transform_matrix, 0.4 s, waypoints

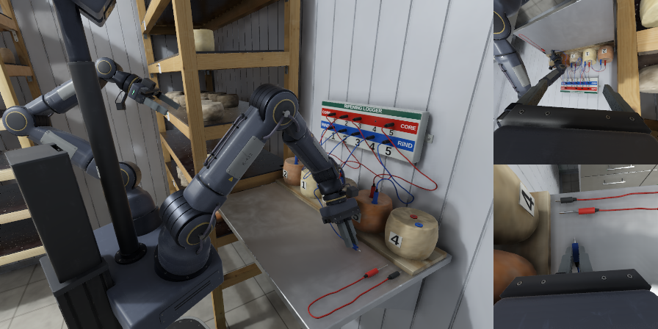R 430 -473 908, -19 -53 -83, -94 34 -1, 12. L 231 103 1292, 52 -63 -58, 77 64 0, 110. Base. Camera -213 -681 1404, 67 65 -36, 68 -73 -5
right matrix: -0.287 -0.940 -0.185 0.430 -0.778 0.341 -0.527 -0.473 0.559 -0.007 -0.829 0.908; gripper: 0.012
left matrix: -0.372 0.768 0.522 0.231 0.440 0.640 -0.629 0.103 -0.817 -0.004 -0.576 1.292; gripper: 0.110
base: 0.000 0.000 0.000

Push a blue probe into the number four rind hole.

right matrix: -0.560 -0.828 -0.014 0.423 -0.781 0.533 -0.324 -0.481 0.276 -0.171 -0.946 0.971; gripper: 0.000
left matrix: -0.371 0.768 0.522 0.230 0.440 0.641 -0.629 0.103 -0.818 -0.004 -0.576 1.292
